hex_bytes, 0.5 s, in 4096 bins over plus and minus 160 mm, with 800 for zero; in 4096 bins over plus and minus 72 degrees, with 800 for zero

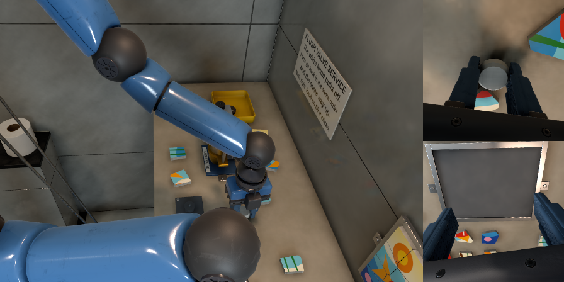R 29 524 164, 0 100 0, -29 0 96, 94. L 121 698 477, 0 100 0, 97 0 23, 34. Base. Camera 722, 4 69 72, 100 -6 0

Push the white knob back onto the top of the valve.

8008008008008008000009687F83F2800800800C13800800800
